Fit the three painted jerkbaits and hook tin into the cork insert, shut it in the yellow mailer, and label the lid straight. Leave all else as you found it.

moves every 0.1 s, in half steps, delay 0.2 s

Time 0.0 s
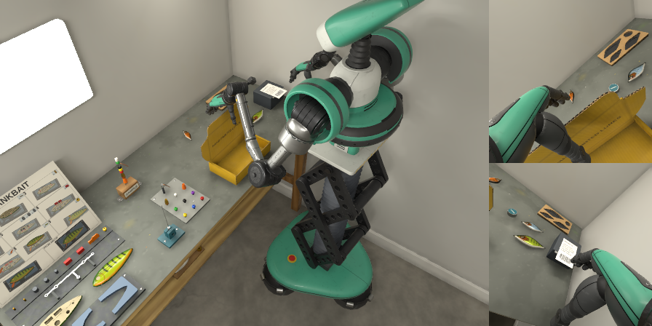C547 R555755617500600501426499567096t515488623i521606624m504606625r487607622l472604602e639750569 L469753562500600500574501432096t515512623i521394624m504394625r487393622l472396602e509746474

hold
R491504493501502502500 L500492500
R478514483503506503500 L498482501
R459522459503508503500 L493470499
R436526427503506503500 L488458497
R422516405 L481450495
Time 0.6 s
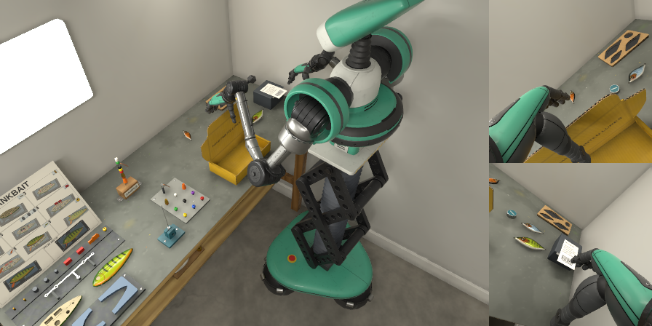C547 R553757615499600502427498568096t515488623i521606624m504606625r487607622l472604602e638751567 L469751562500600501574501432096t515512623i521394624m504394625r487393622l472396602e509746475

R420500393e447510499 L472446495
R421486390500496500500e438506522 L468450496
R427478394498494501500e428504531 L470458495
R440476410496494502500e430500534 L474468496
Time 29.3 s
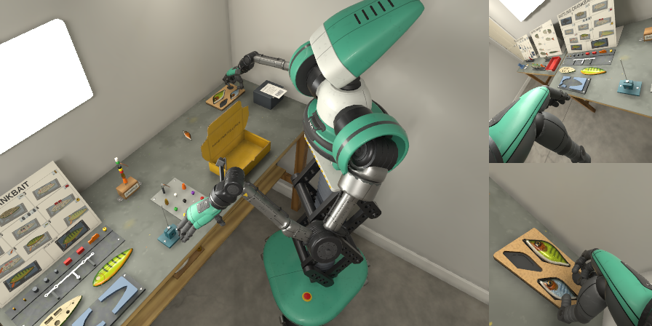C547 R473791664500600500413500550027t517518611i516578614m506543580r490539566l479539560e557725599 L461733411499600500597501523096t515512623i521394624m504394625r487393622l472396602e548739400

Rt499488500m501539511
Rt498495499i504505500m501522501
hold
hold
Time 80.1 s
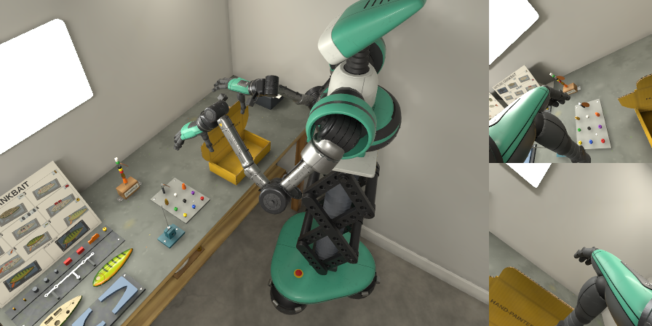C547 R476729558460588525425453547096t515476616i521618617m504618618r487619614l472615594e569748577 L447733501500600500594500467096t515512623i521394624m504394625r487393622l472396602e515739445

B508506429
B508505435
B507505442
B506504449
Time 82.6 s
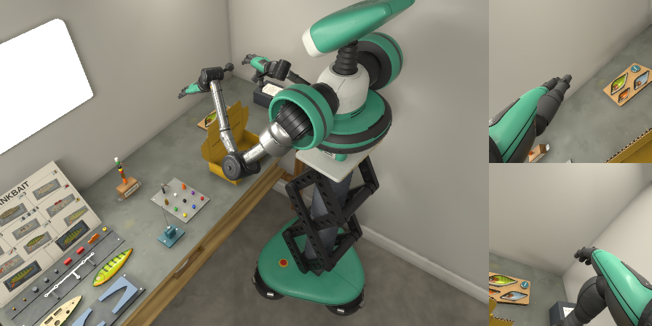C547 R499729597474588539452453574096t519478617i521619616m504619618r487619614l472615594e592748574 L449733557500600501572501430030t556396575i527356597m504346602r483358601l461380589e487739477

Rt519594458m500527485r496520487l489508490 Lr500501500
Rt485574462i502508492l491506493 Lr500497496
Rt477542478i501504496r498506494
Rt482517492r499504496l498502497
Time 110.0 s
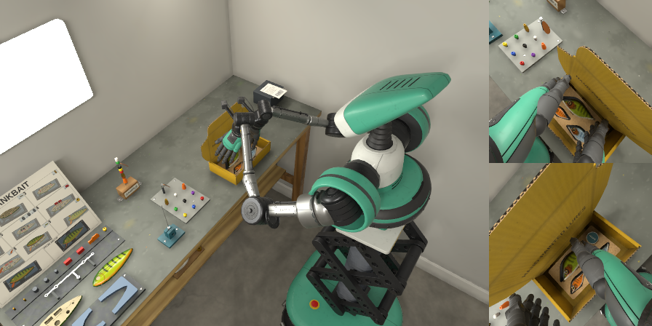C547 R480774536437561451510568572030t556604574i527644597m504653602r482645597l460623585e586760550 L482765537523571566572442538030t555396575i527356597m504347602r482355598l461380589e504756441

R462502456 L483478475505500496500
R472504464 L493490488504500498500
R482504477 L497496497502500499500
R491502489
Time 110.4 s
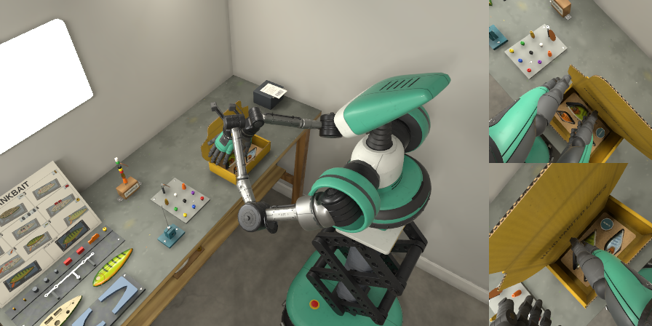C547 R471774526437560451509569572030t556604574i527644597m504653602r482645597l460623585e579756545 L476757529526566570569437534030t555396575i527356597m504347602r482355598l460380589e501756435

hold
hold
hold
R500504500
R500508500
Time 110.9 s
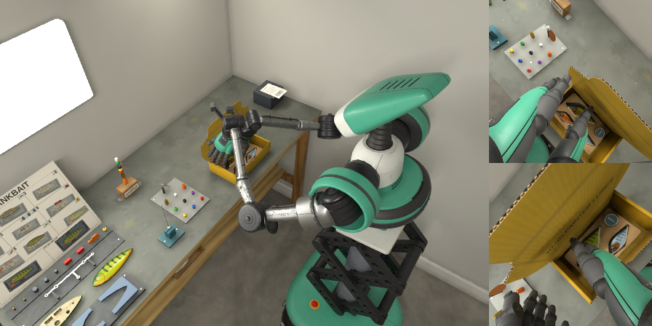C547 R469775523437560451509569572030t556604574i527644597m504653602r482645597l460623585e576755542 L475756529526566571569436534030t555396575i527356597m504347602r482355598l460380589e501756435

R500508500
R500506500
R502506499
R502506499
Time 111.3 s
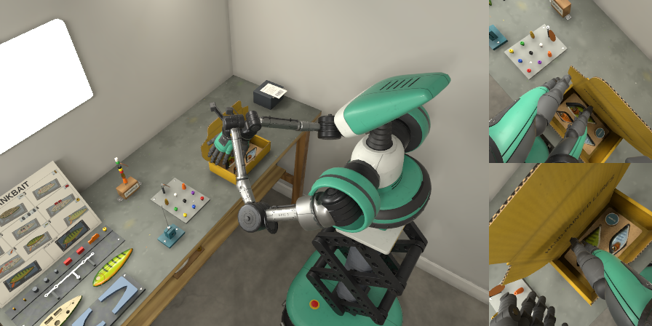C547 R468776523437560451509569572030t556604574i527644597m504653602r482645597l460623585e576756542 L475756529526566571569436534030t555396575i527356597m504347602r482355598l460380589e501756435

R501504502
R501504502
R500504500
R500504500
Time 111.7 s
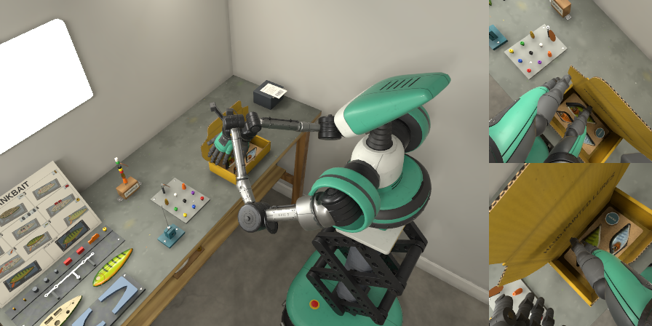C547 R468777523437560451509569572030t556604574i527644597m504653602r482645597l460623585e577757542 L475756529526566571569436534030t555396575i527356597m504347602r482355598l460380589e501756435

R500504500
R500498500m500501499
R500498500m500501498
Rm500500499
hold
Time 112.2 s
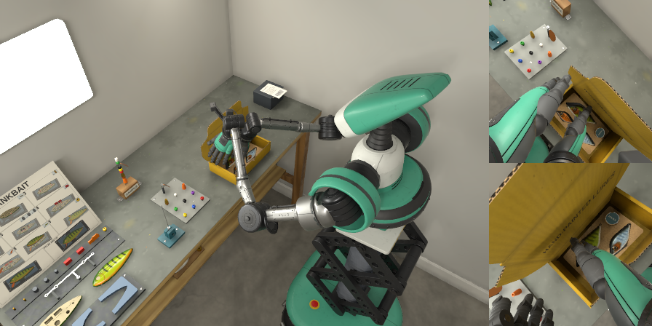C547 R469778523437560451509568572030t556604574i527644597m504653602r482645597l460623585e577757542 L475756529526566571569436534030t555396575i527356597m504347602r482355598l460380589e501756435

Rm500500501
hold
hold
R500502500m500500499
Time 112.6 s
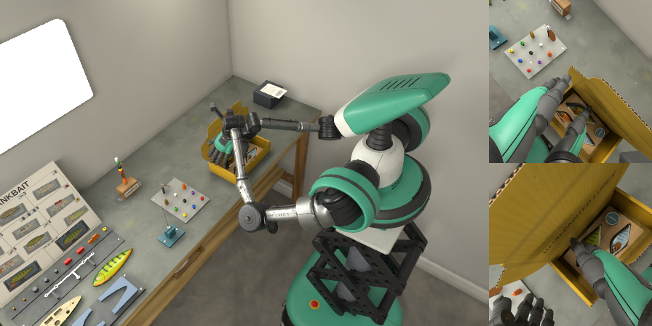C547 R468778523437560451509569572030t556604574i527644597m504653601r482645597l460623585e577757542 L475756529526566571569436534030t555396575i527356597m504347602r482355598l460380589e501756435

R499502498m500501498
R497502497m500500499
R491502495
R490502496
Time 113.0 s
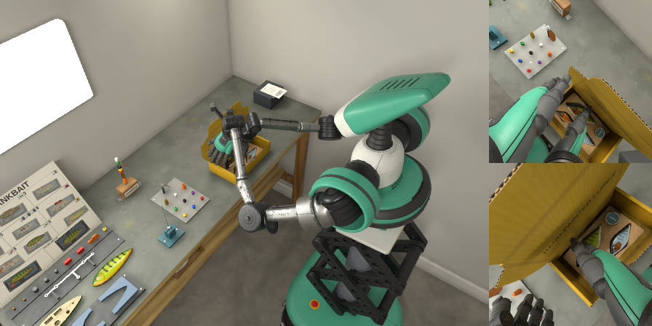C547 R468778523437560451509569572030t556604574i527644597m504653603r482645597l460623585e577757542 L475756529526566571569436534030t555396575i527356597m504347602r482355598l460380589e501756435

R491502495
R492500497m500502497
R494502496
R497502497
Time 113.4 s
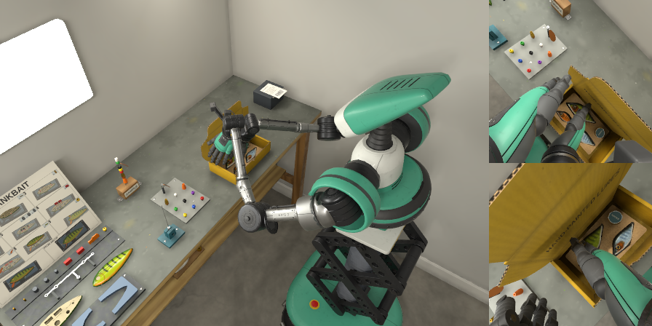C547 R467779522437560451509568572029t556604574i527644597m504651605r482645597l460623585e575756541 L475756529526566571569436534030t555396575i527356597m504347602r482355598l460380589e501756435

Rm499503496
hold
Rm499503495
Rm499503494
hold
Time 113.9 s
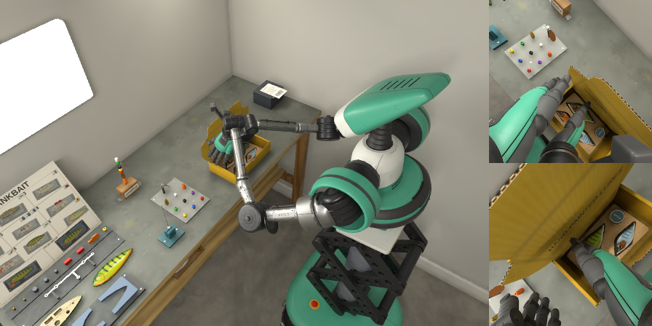C547 R466779522437560451509568572029t556604574i527644597m505651605r482645597l460623585e575756540 L475756529526566571569436534030t555396575i527356597m504347602r482355598l460380589e501756435

Rm499503494
R499500503m498501495
R502484504m498502496
R508466503
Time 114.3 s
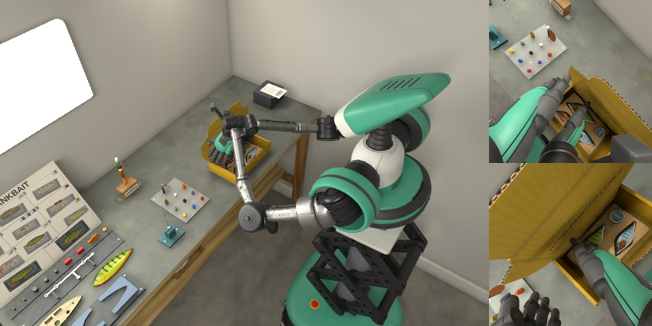C547 R466779522437560451509568572030t556604574i527644597m505653601r482645597l460623585e575756540 L475756529526566571569436534030t555396575i527356597m504347602r482355598l460380589e501756435

R522444510m500500502
R536432519m501499504
R552428535e524480551
R563432547502498499500m501497504e538464575
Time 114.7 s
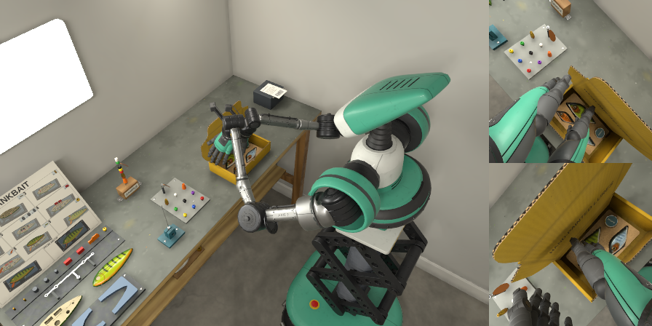C547 R469770524436560451509569572030t556604574i527644597m503654598r482645597l460623585e575755542 L475756529526566571569436534030t555396575i527356597m504347602r482355598l460380589e501756435

R574440556503498497500m500500501e548464577
R576448555e550476561
R565458546501500497500
R547470534
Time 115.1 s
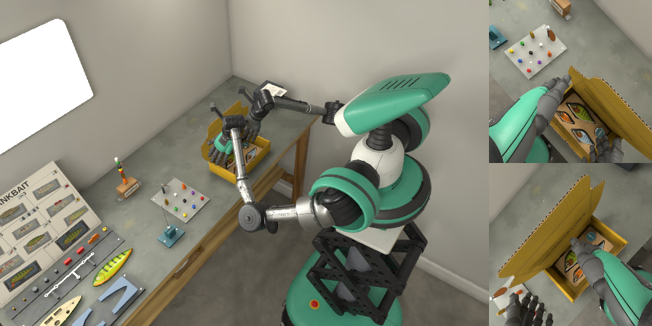C547 R483757534437561452510567573030t556604574i527644597m504653602r482645597l460623585e583749555 L475756529526566571569436534030t555396575i527356597m504347602r482355598l460380589e501756435

R525484518501498497500
hold
hold
R500500500
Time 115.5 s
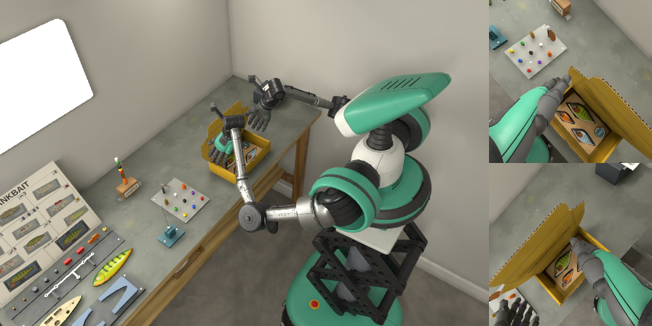C547 R491751540438562452510567574030t556604574i527644597m504654601r482645597l460623585e590747561 L475756529526566571569436534030t555396575i527356597m504347602r482355598l460380589e501756435

hold
Lt511508504i499505505m500502502r500502501
Lt523532520i499514514m501513511r501524517l500505504
Lt515562538i498529523m502529519r504574518l506540517
Lt481586545i498530520m502534518r507598483l515573499
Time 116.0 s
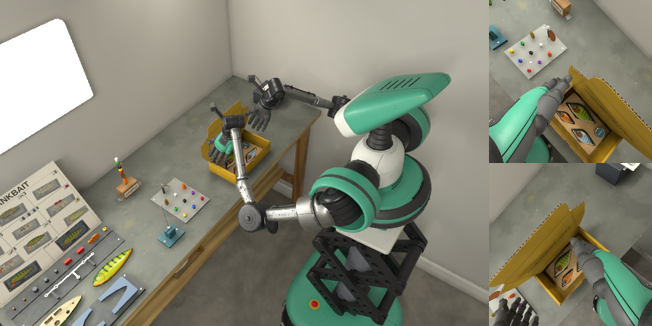C547 R491752540438562452510567574030t556604574i527644597m504654602r482645597l460623585e590747561 L475756529526566571569436534031t560400577i526359600m504348604r482357599l460380589e501756435

Lt442588532i498521513m501533512r507578455l517573467
Li499512506m500521505r504534454l507542455
Lt469529501l505511470
Lt490512497r500501493l504500492
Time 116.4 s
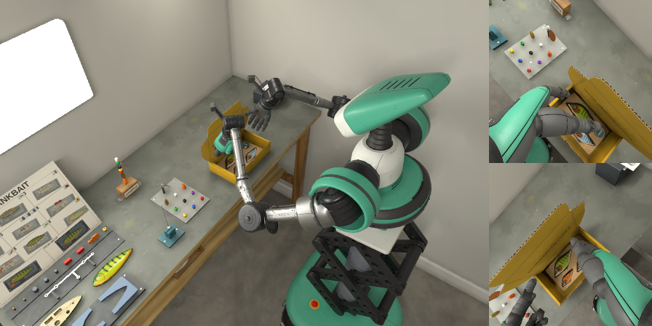C547 R491752540438562452510567574030t556604574i527644597m504654602r482645597l460623585e590747561 L475756529526566571569436534080t552480624i524389622m506383623r489455592l473451592e501756435

Ri500501498 Lt494505498r500500495l501499497
Rt510492505i500497504m500497503r500499502
Rt522467521i499485515m501487512r501478517l501492507 Ll501499498
Rt514437538i498473521m502473519r504426519l506459519 Lt499500500
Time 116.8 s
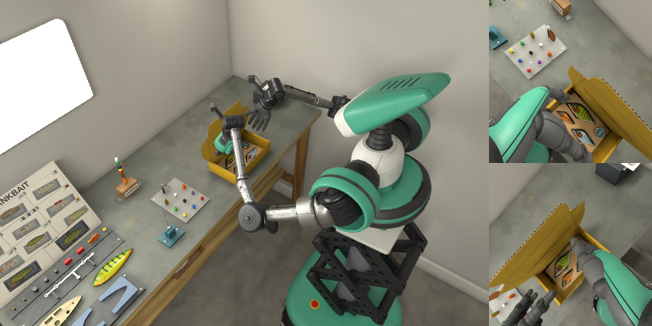C547 R491752540438562452510567574030t556604574i527643598m504654602r482645597l460623585e590747561 L475756529526566571569436534096t517512623i524395625m506394625r490460568l478461561e501756435

Rt481414545i498472520m502460519r507401484l515425502
Rt442413531m501468513r506421455l517428472
Rt449442514i499486507m501479505r504465453l507455460
Rt464469499r501494478l505488470
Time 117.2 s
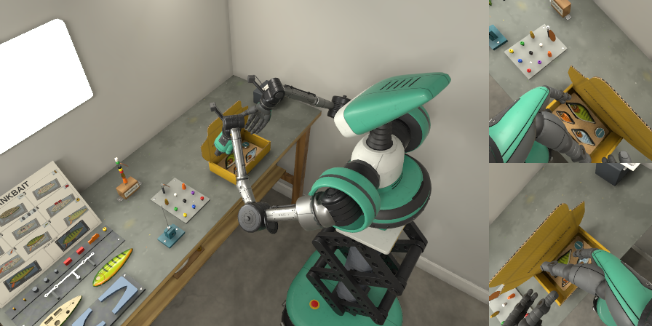C547 R491752540438562452510567574060t572548610i525619618m506627620r486574616l471583603e590747561 L475756529526566571569436534096t515512623i524395625m506394625r490460566l479461560e501756435

Rt485488497r501498493l504499491
R500498500t493501500i500496502m500496500r500501495l502501495 L500498500501502502500t500496501i500503501m500503500
R498490501503496501500t497510501i500492501m500491500r500501496 L500496500502510506500t500490502i500509501m500508500
R497480503506492499500t499516501i500488501m500488500 L501498497504520514500t500487501i500512500m500512500
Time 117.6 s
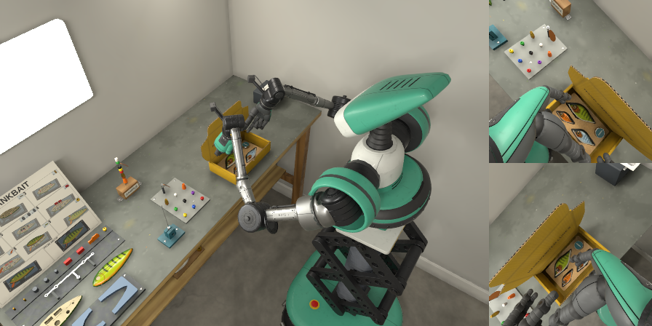C547 R491752540438562452510567574096t517489623i524606624m507607625r490539570l478538563e590747561 L475756529526566571569436534096t515512623i524396625m506394625r490460566l479461560e501756435

R496472506511484495500i500491500m500488500l500500499 L500508496508536523500t500488501i500510500m500512500
R493470509515478494500t500509499m500488500 L501520493508548529500t500492500i500509499m500512500
R488470514517472495500t500510500i500494499m500488500 L501528493510552533500i500511500m500512500
R487472516520468496500t500514500i500490500m500488500 L501532493510554535500t500498498i500511500m500512500
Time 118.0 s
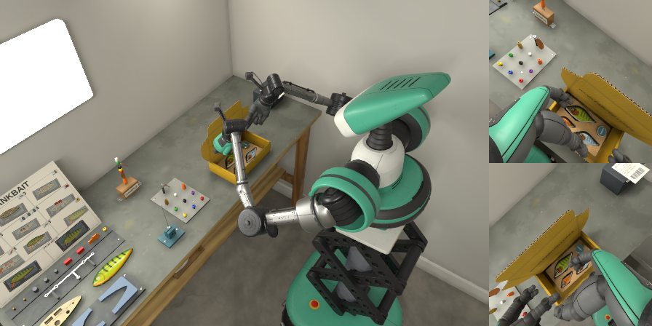C547 R491747541444566451505562578074t515504625i524593626m507593625r490540566l479539560e588744562 L476758528532567567582445516075t515498627i524408626m506407625r490460566l479461560e501757431

R486472519522466495500t500513500i500489500m500488500 L503532492510556535500t500493499i500512500m500512500
R485472521522466495500t500510500i500489500m500488500 L504532494510556535500t500490500i500512500m500512500
R483474522524466494500t500509500i500489500m500488500 L504530494510556535500t500489500i500512500m500512500
R483478522524466494500t500508500i500488500m500493500 L504530494510556535500t500489500i500512500m500512500
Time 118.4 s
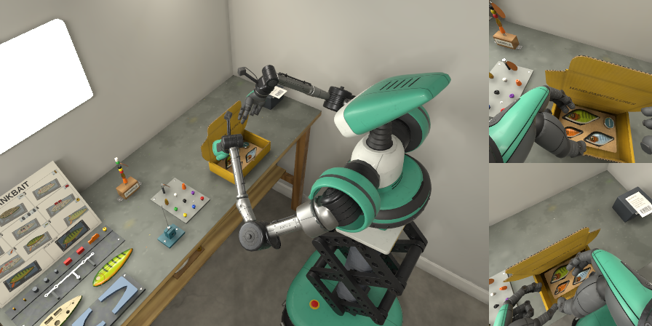C547 R489742544456575450490551585050t515517624i524584626m507580625r490540566l479539560e585737562 L476764527539571559592465482059t515494625i524420626m506420625r490460566l479461560e502760420

R483480522524466496500t500502500i500489500m500495500 L504526494510556535500t500489500i500511500m500512500
R484482524524466496500t500503500m500497500 L507524495510556535500t500489500i500506500m500505500
R485482526524468496500t500502499i500498499m500497499 L507522495508556534500t500489500i500504500m500505500
R485482526526468495500t501509498i499497499m500495499r500500498l500500498 L507520495508558534500t500492500m500501500
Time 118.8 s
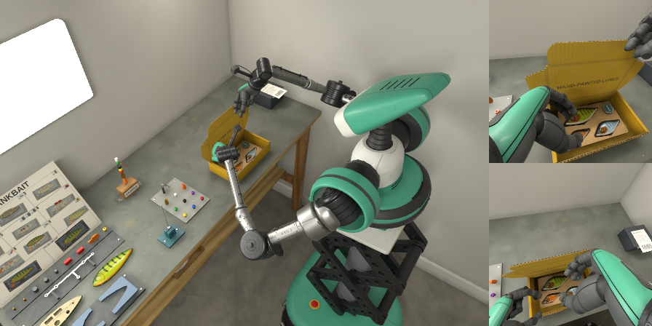C547 R485738550474586456466535587028t515525624i524569626m506569625r490540566l479539560e581729562 L477771525542579546579494438027t515479625i524437626m506437626r490460566l479461560e503761412

R485484526526468495500t500501500i500499500m500499500r500500499l501500500 L507516497510558533500t500496499i500505499m500505499r500500499l500500499
R483486527526468495500t500504499i500496499m500498499r500500499l501500499 L507514497510558533500t500498500i500501500m500501500r500499500l500501500
R483490527527470497500t499497501i500501500m500502500r500500501l500500501 L507512497510558535500t500498499i500501499m500501499l500501500
R483492527527470497500i500501500 L509510496510558533500t501491498i499503499m500503499r500500499l500500499
